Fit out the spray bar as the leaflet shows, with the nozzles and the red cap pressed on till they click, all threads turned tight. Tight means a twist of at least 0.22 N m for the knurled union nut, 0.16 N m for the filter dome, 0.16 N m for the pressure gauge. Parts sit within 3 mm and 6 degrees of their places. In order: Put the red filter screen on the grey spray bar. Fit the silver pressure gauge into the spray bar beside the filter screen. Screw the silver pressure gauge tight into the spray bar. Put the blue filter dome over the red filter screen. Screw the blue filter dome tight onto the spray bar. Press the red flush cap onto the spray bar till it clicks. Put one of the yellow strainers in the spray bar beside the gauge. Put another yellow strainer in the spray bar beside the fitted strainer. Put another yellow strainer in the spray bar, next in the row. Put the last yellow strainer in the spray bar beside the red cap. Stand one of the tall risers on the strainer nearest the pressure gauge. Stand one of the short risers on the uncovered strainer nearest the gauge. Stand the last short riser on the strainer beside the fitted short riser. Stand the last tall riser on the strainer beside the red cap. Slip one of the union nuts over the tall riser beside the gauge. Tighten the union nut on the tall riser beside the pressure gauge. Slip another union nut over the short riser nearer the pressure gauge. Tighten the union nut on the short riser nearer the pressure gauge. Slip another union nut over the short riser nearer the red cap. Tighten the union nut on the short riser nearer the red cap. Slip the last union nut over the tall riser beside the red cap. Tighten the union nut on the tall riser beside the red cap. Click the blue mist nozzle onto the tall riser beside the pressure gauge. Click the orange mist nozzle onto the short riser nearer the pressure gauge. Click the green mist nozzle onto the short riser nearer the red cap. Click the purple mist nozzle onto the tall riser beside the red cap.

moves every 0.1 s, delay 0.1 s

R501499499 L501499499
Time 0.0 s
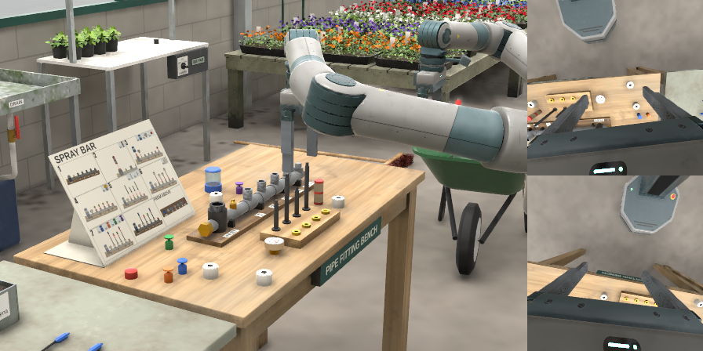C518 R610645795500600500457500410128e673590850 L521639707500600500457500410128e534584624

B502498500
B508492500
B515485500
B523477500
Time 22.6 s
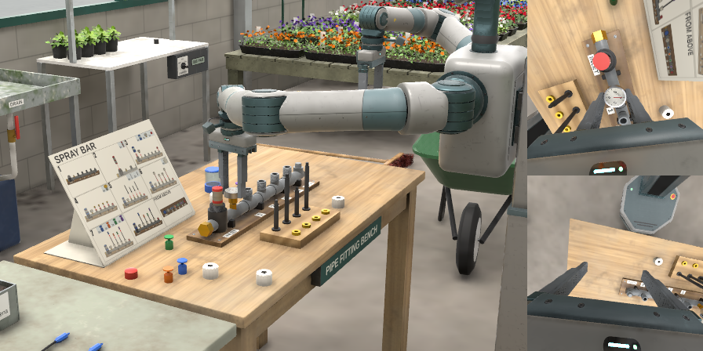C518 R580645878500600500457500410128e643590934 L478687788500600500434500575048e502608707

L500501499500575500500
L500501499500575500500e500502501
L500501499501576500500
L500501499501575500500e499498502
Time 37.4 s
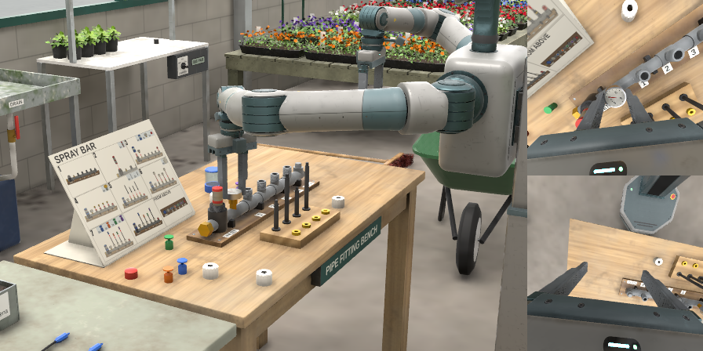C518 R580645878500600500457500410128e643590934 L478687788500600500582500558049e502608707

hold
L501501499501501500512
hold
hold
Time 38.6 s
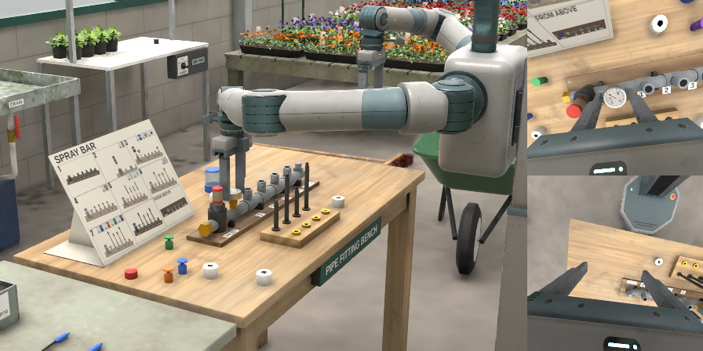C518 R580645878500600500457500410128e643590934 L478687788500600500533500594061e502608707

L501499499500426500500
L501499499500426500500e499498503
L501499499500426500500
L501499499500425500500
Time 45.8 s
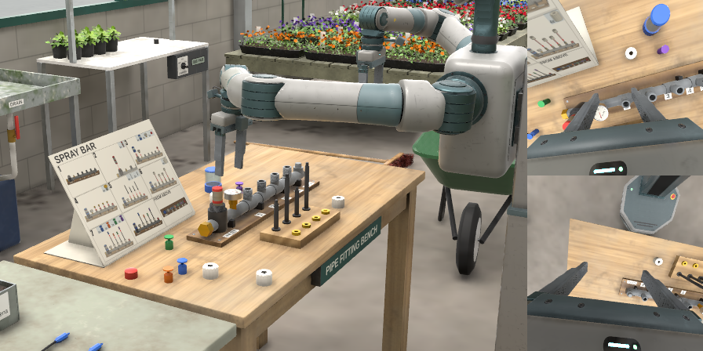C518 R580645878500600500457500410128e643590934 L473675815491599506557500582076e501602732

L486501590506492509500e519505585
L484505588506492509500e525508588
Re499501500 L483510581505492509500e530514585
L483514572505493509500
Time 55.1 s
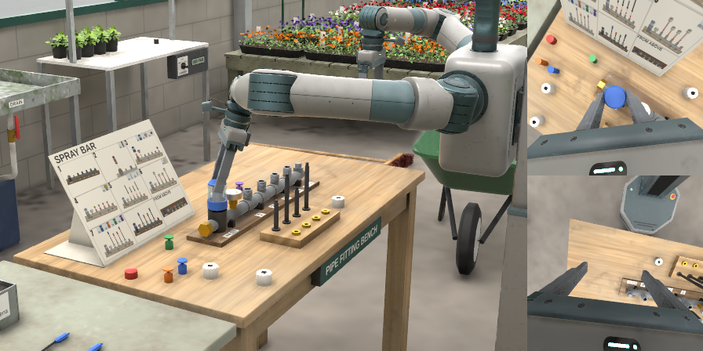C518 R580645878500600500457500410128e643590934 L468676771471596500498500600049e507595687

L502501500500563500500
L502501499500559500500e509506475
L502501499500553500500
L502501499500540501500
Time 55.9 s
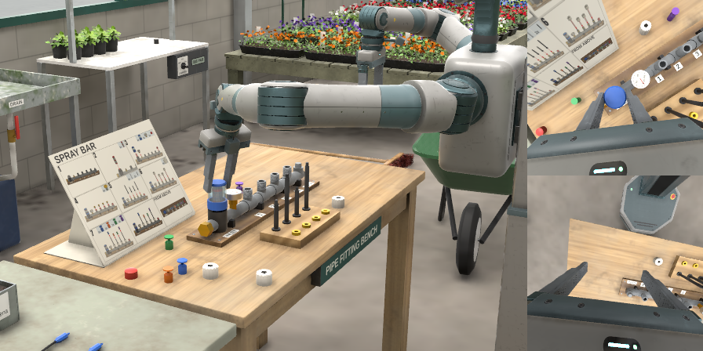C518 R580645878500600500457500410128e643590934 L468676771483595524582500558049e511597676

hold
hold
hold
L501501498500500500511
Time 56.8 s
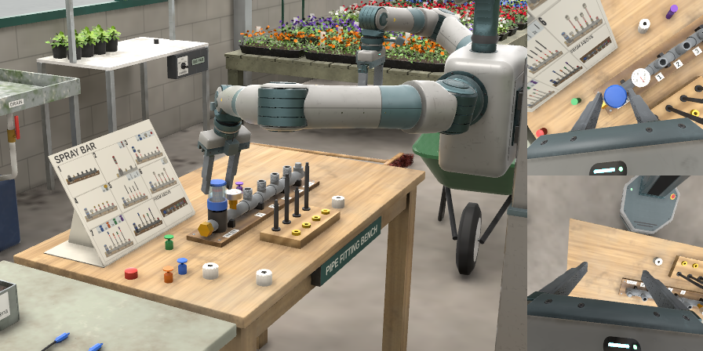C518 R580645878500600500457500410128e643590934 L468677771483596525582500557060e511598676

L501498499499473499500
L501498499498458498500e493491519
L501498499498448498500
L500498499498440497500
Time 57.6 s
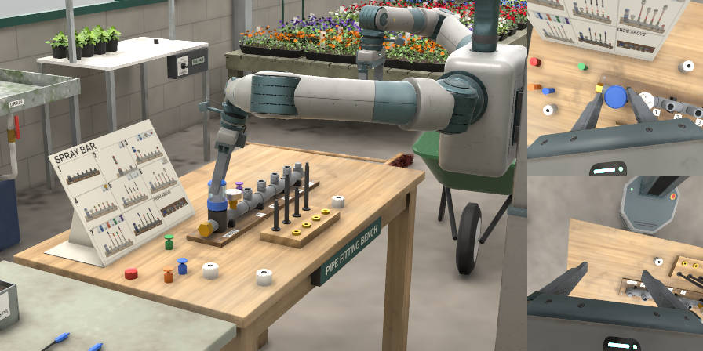C518 R580645878500600500457500410128e643590934 L468676770477597499493500600060e506593692

L502499499501429497500
L502499499502429497500
L502499499502430498500e495502526
L502499499503430498500
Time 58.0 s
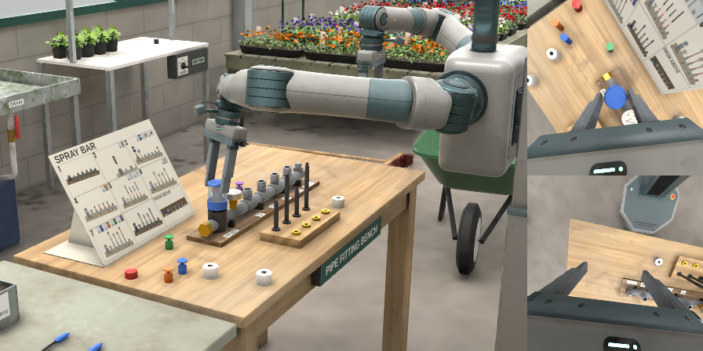C518 R580645878500600500457500410128e643590934 L468676770487598486424500565060e503593701

L502499499503430499500
L502499499504429500500e498504508
L502499499504429500500
L502499499504430501500
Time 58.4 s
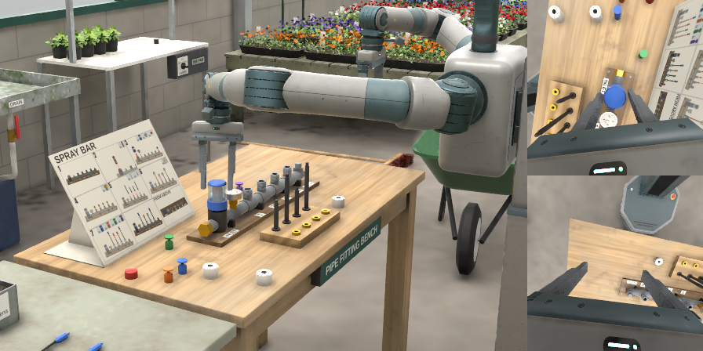C518 R580645878500600500457500410128e643590934 L469676770501599485400500491060e503594704

L501499500503430501500e501501495
L501499500503430502500
L501499500503429503500
L501499500502429503500e503497487
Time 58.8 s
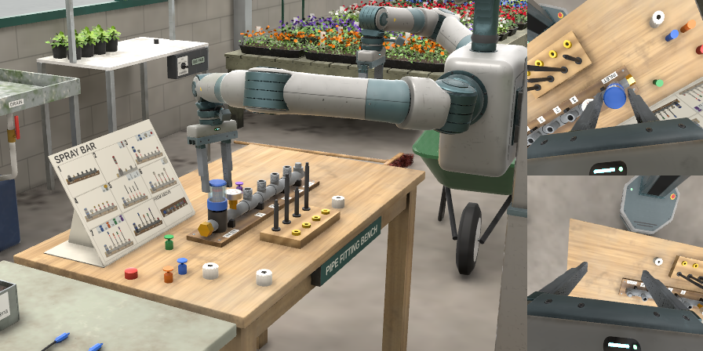C518 R580645878500600500457500410128e643590934 L469676770509599493436500423060e503595700

L501499500502429503500
L501498499501430503500
L501499500500430503500
L500499500499430503500e503493493
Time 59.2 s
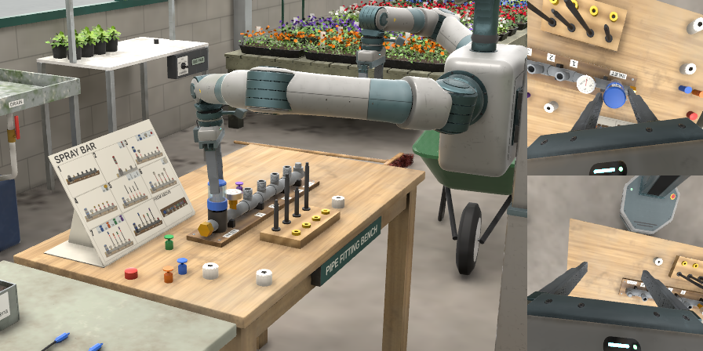C518 R580645878500600500457500410128e643590934 L469676770507600501510500401060e505593696

L500499500498429503500
L500499499498429503500
L501499499498430503500e501489503
L501499499498436502500
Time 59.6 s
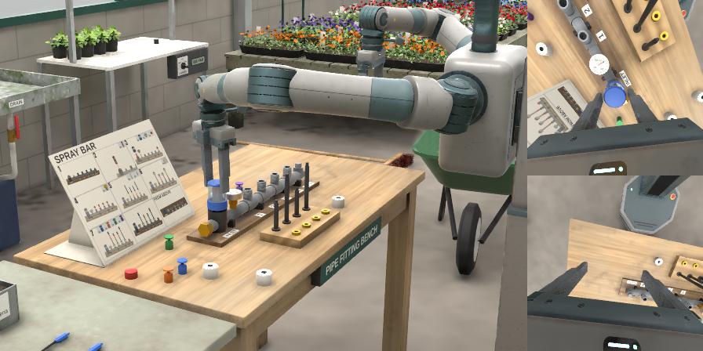C518 R580645878500600500457500410128e643590934 L469676770502600502578500437060e505590694

L501498500498445501460
L501499500498461500460
L501499499499478500490
L501499499499491500490
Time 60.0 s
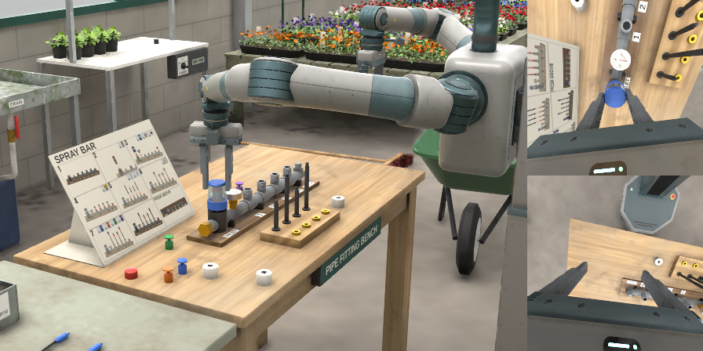C518 R580645878500600500457500410128e643590934 L469676770500600501600500490049e506588695

L501499499499497500490
hold
L501500499
L501500499500510500500
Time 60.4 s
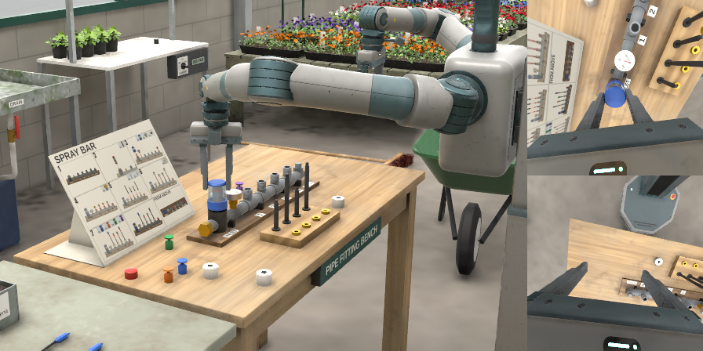C518 R580645878500600500457500410128e643590934 L469676770500600500600500495049e506588696

L501500499500524500500
L501501499500542500500e499503502
L501501499500557500500
L501501499500567501500
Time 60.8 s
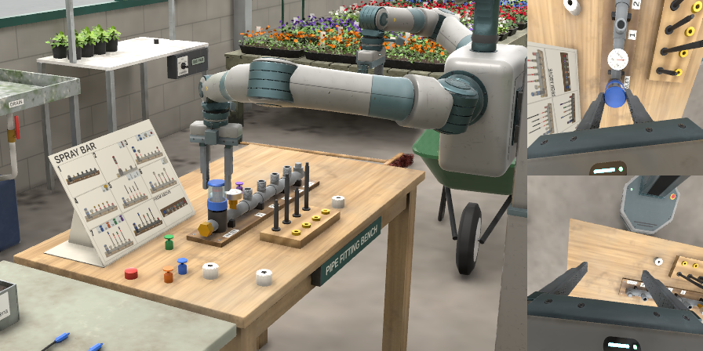C518 R580645878500600500457500410128e643590934 L469676770500600500591500458049e505589695

L501501499500572501500
L501501499500574501500e498508502
L501501499500574501500
L501501499500574501500
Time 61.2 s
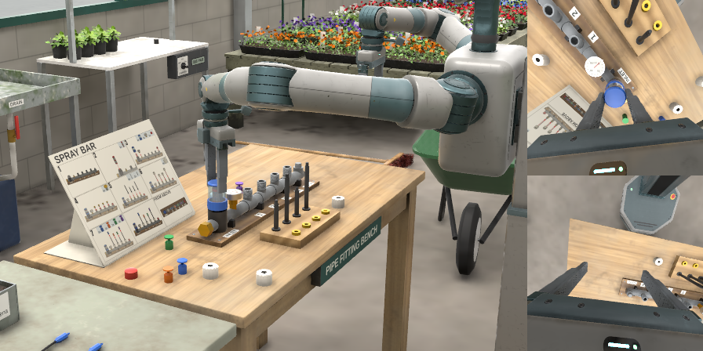C518 R580645878500600500457500410128e643590934 L468676771500600500523500403049e505591695

L501501499500574501500e499507500
L502501499500575501500
L502501498500575500500
L502501498500575500500e499506501
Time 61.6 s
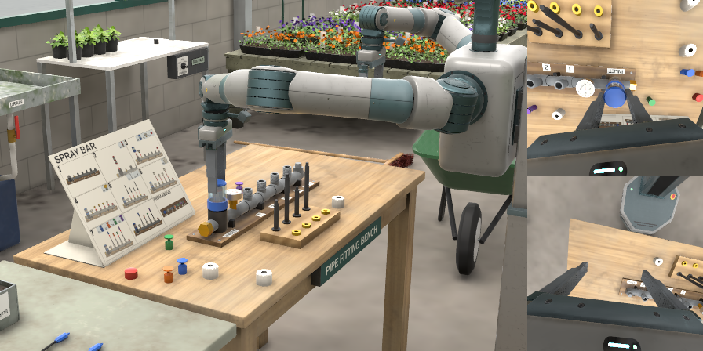C518 R580645878500600500457500410128e643590934 L469676771500600500452500412049e505593695

L502501498500575500500
L501501498500575500500
L501501498500574500500e499506501
L501501497500574500500
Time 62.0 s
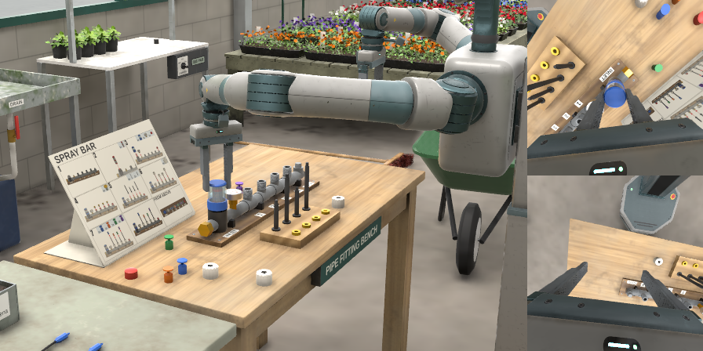C518 R580645878500600500457500410128e643590934 L469676771500600500401500487049e505595694

L501501497500574500500e499504502
L501501497500575500500
L500501497500575500500
L500501497500575500500e499504502
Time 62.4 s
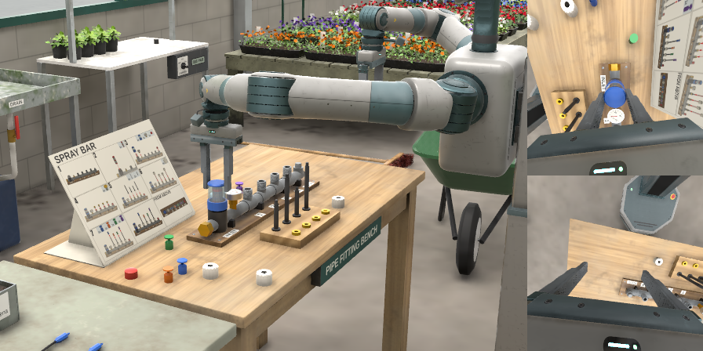C518 R580645878500600500457500410128e643590934 L469676771500600500417500556049e505596694

L500501497500574501500
L500501498500574501500
L500501498500574500500e499505502
L500501498500575500500
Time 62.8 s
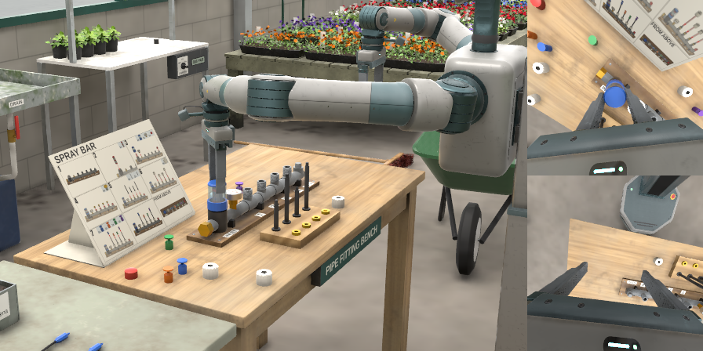C518 R580645878500600500457500410128e643590934 L469676771500600500486500599049e505597694

L500501498500574501500
L500501498500568500500e499505502
L500501498500558500500
L500501499500541500500
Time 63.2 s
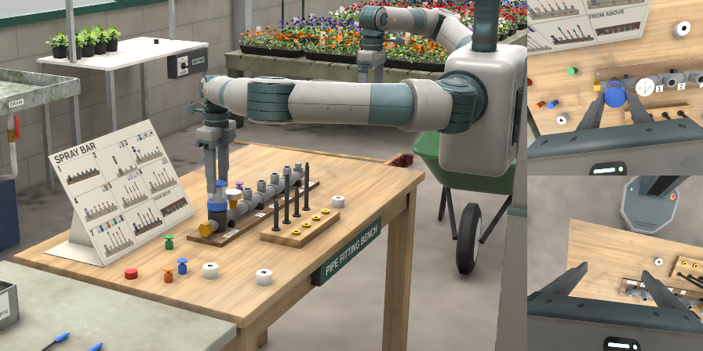C518 R580645878500600500457500410128e643590934 L469676770500600500559500581049e505599694

L500501499500524500500
hold
hold
L500501499
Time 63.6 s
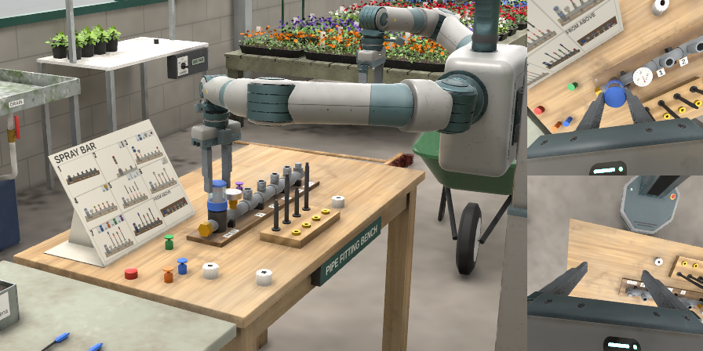C518 R580645878500600500457500410128e643590934 L469676770500600500574500567049e505599694

hold
L500501499500499500511
hold
hold
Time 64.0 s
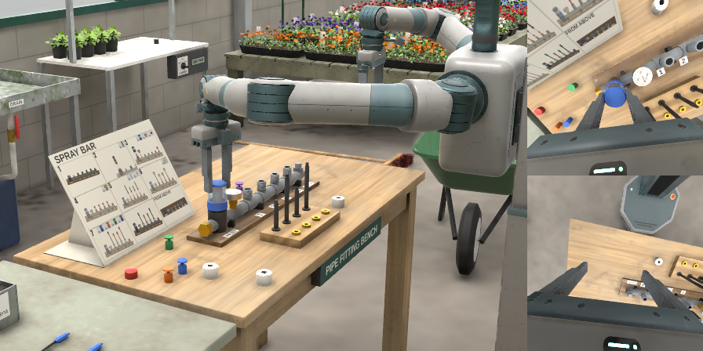C518 R580645878500600500457500410128e643590934 L469677770500600500574500567060e504599694

hold
L501498500501496501500
L501498500500484501500
L501498499500468500500e500496502
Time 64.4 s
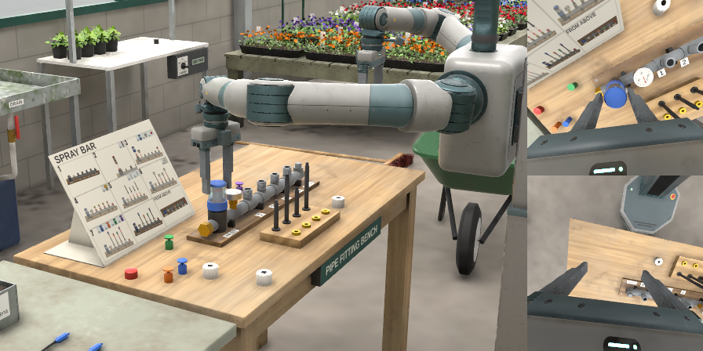C518 R580645878500600500457500410128e643590934 L469677770500600500570500571060e505599693

L501498499500450500500
L501498499500437500500
L501499499500430500500e500497502
L501499499500427500500
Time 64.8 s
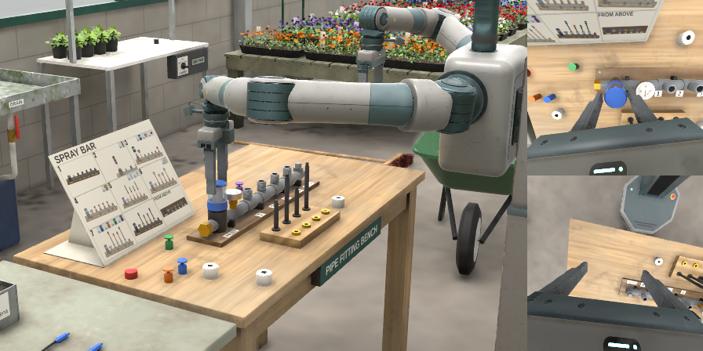C518 R580645878500600500457500410128e643590934 L469677770500600500516500599060e505598693

L501499500500426500500e500495503
L501499500500426500500
L501499500500426500500
L501499499500426500500e500497502
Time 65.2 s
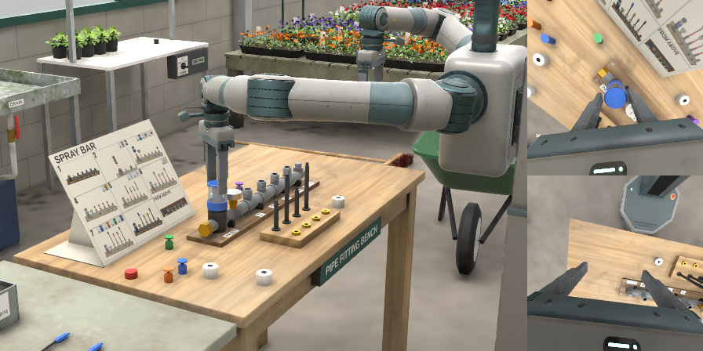C518 R580645878500600500457500410128e643590934 L469677770500600500438500578060e505597694

L501499499500426500500
L501499499500426500500e500495503
L501499500500426500500
L501499500500426500500
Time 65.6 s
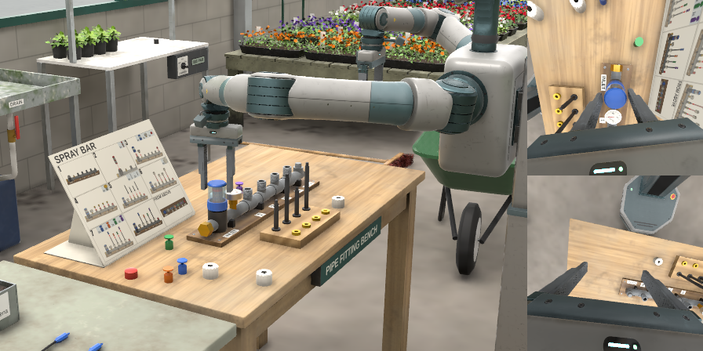C518 R580645878500600500457500410128e643590934 L469677770500600500400500507060e505595694

L501498500500426500500e500495503
L501498499500426500500
L501498499500426500500
L501500499500426500500e500494504
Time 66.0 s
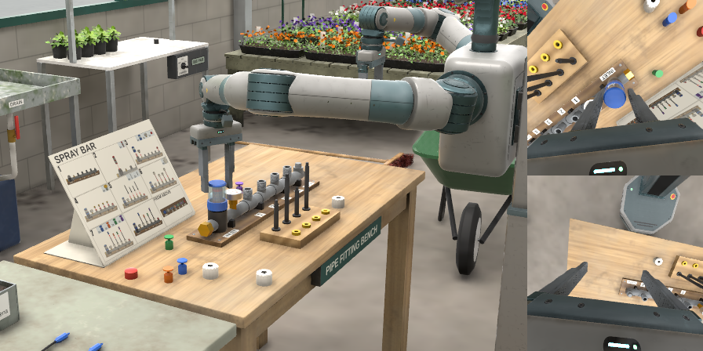C518 R580645878500600500457500410128e643590934 L469676770500600500435500424060e505594694

L501500500500426500500
L501499500500426500500
L501498499500426500500e500495504
L501499499501426500500
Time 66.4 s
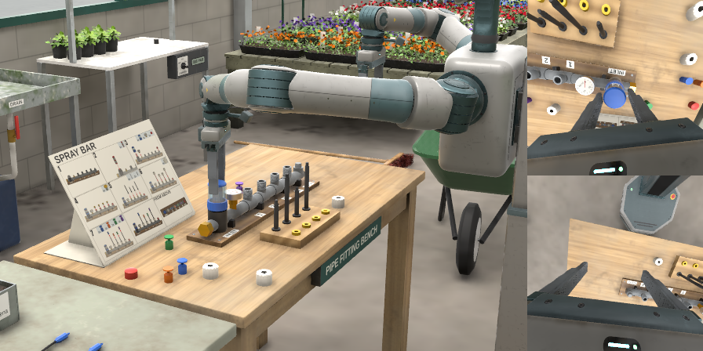C518 R580645878500600500457500410128e643590934 L469677770500600500502500400060e505592695

L501499499501426500500
L501499499501425500500e500493504
L500499499500425500500
L500498500500428500500
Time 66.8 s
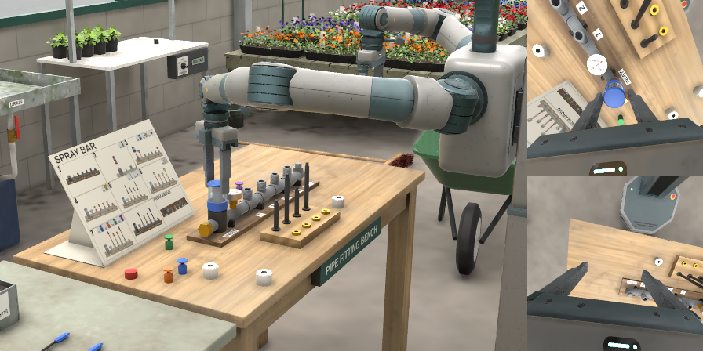C518 R580645878500600500457500410128e643590934 L469676770500600500576500435060e505590695

L501499500500437500500
L501499500500450500460
L501499499500469500460
L501500499500484500490
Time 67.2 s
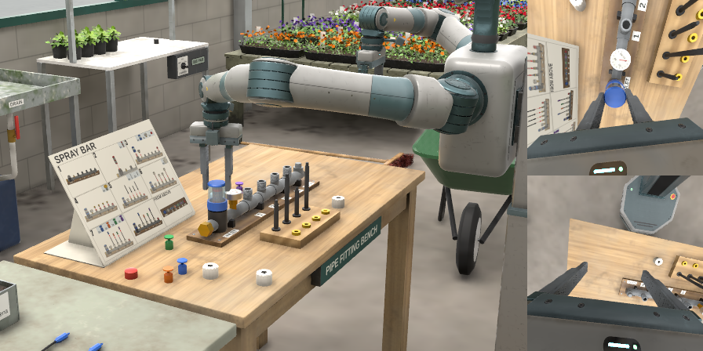C518 R580645878500600500457500410128e643590934 L469676770500600500600500490049e505589696

L501500499500494500490e500497503
L501500499500498500490
hold
L501500499500504500500
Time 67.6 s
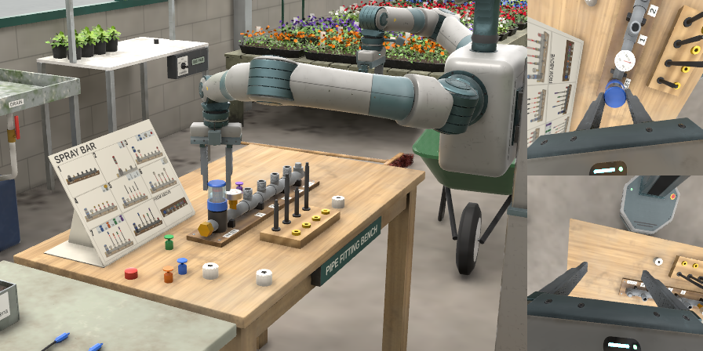C518 R580645878500600500457500410128e643590934 L469676770500600500600500495049e505588696

L501501499500517500500
L501501499500533500500
L501501499500550500500
L501501499500563500500e499508499
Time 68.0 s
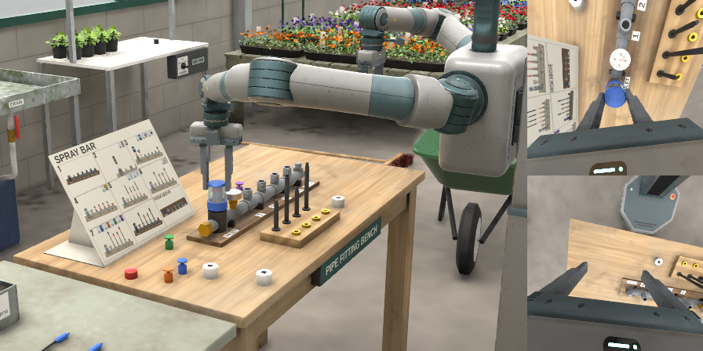C518 R580645878500600500457500410128e643590934 L469676770500600500591500459049e505589696

L501501499500570500500
L501501499500574500500e499507500
L501501499500575500500
L501501499500575500500e499507500
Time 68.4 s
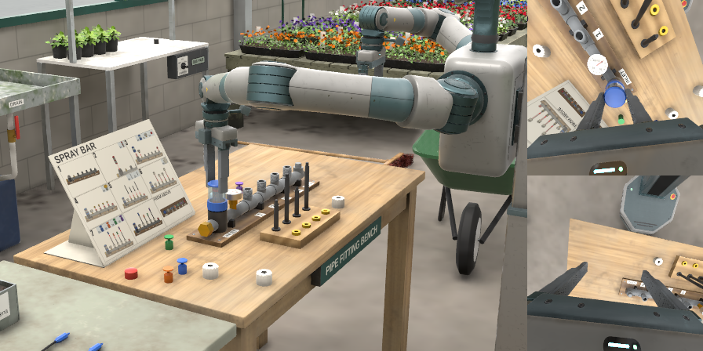C518 R580645878500600500457500410128e643590934 L469676770500600500542500409049e505591695

L501501499500575500500
L501501499500575500500
L501501498500575500500e499506501
L501501498500575500500
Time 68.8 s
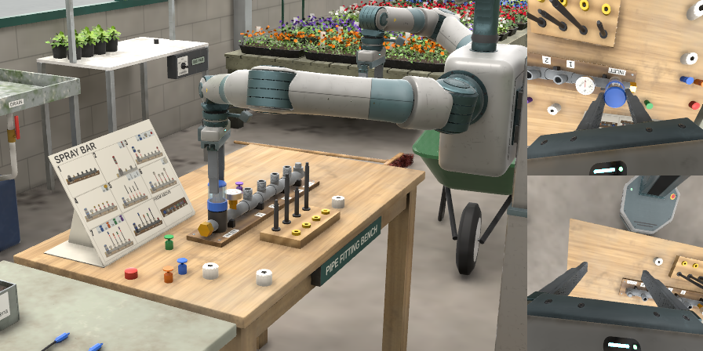C518 R580645878500600500457500410128e643590934 L469677771500600500462500408049e505593695

L501501498500575500500
L501501498500575500500e499506501
L501501498500575500500
L501501498500575500500
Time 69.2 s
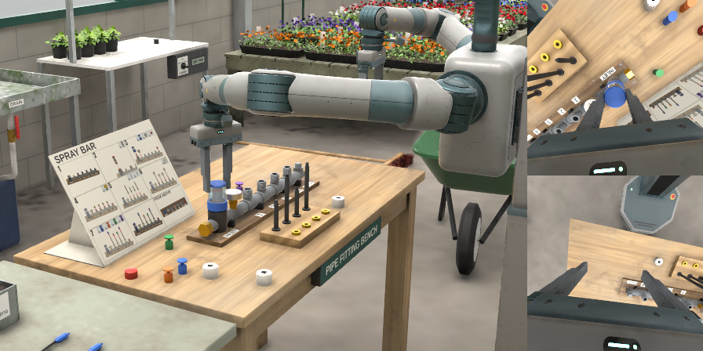C518 R580645878500600500457500410128e643590934 L469677771500600500403500476049e505594694

L501501498500575500500e499507501
L501501498500575500500
L501501497500575500500e499504502
L500501497500575500500
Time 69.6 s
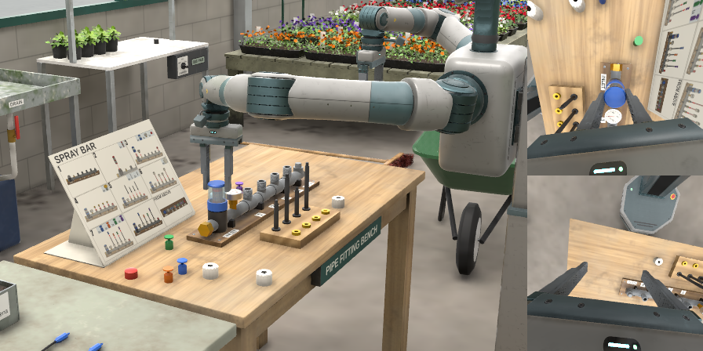C518 R580645878500600500457500410128e643590934 L469677771500600500412500547049e505596694

L500502497500575500500
L500502498500575500500e499505502
L500502498500575500500
L500502498500575500500
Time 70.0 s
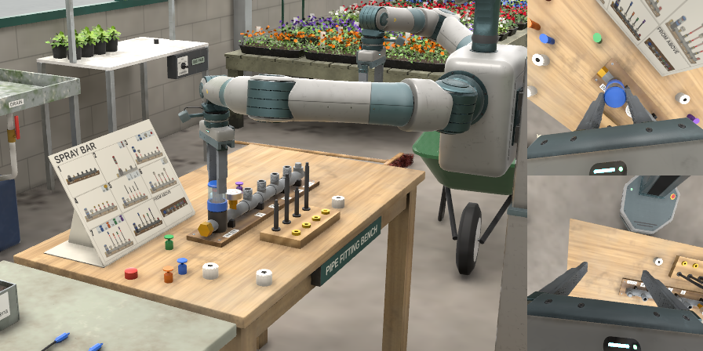C518 R580645878500600500457500410128e643590934 L469677771500600500476500597049e505597694

L500502498500575500500e499505502
L500502498500572500500
L500502498500563500500
L500502498500551500500
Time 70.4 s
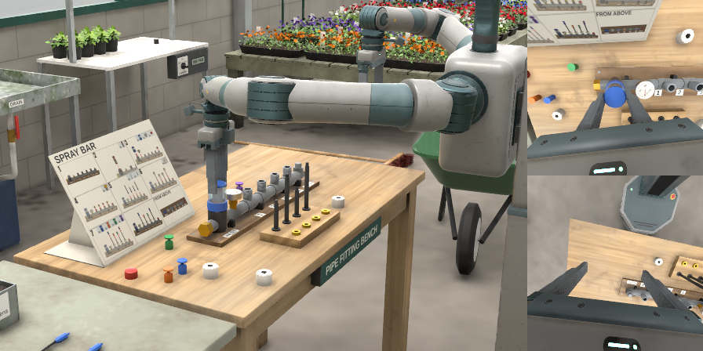C518 R580645878500600500457500410128e643590934 L469677770500600500552500585049e505599694

L500502499500532500500
L500502499500517500500
hold
hold
